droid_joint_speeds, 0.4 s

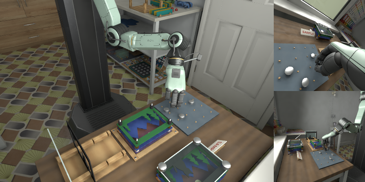R joints -20 18 86 -33 -87 61, 656 98 773, 0 0 -100, 72 -70 0, 6, tips 20 42 148, 30 67 150, 8 67 150, -13 51 68. Torso joints 614. Base. Camera 1057 -388 1304, -65 45 -61, 57 82 1

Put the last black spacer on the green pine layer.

[0.51, -0.05, 0.33, 0.49, 0.25, -1.12, 1.00, -0.001, 0.007, -0.001, -0.001, -0.004, -0.002, 0.000, -0.003, -0.001, -0.001, 0.002, -0.002, 0.000, 0.000, 0.000, 0.000]
